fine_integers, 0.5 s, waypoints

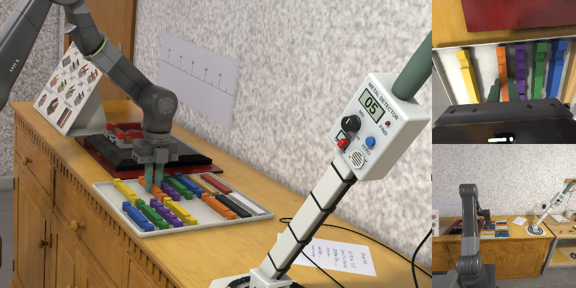R 561 -20 22, 0 0 -100, 100 2 0, 15. Base. Camera -39 -1327 559, 49 83 -27, 87 -48 10
56101,-2045,2185,21964,22460,45,1516,0,0,0

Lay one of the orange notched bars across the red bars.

56771,-278,7789,21958,22459,52,839,5,9,-1
